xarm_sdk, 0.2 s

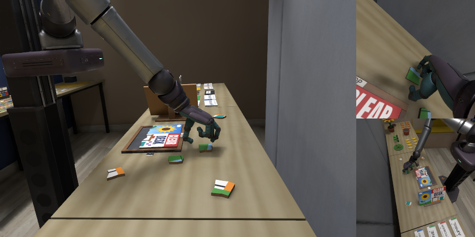R 553 -132 23, 0 0 -100, 100 8 0, 35, tips 15 12 112, 15 82 113, 6 43 74, -10 40 66, -22 40 59. Base. Camera 580 -870 319, -13 95 -27, 99 11 -7
arm.set_servo_cartesian([553.0, -131.8, 23.3, -179.9, -0.2, 94.7])
arm.set_gripper_position(312)
arm.move_thumb(14.9, 12.2, 111.9)
arm.move_index(14.7, 81.5, 112.9)
arm.move_middle(6.2, 43.4, 73.9)
arm.move_ring(-9.7, 40.5, 65.6)
arm.move_little(-21.6, 39.5, 59.0)
base.move(0.0, 0.0, 0.0)

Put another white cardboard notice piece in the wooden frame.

arm.set_servo_cartesian([566.2, -133.0, 18.3, -180.1, -0.1, 94.9])
arm.set_gripper_position(314)
arm.move_thumb(15.1, 12.8, 111.0)
arm.move_index(14.8, 81.9, 112.9)
arm.move_middle(6.2, 43.4, 73.4)
arm.move_ring(-9.7, 40.5, 65.8)
arm.move_little(-21.4, 39.5, 59.0)
base.move(0.1, 0.0, 0.0)
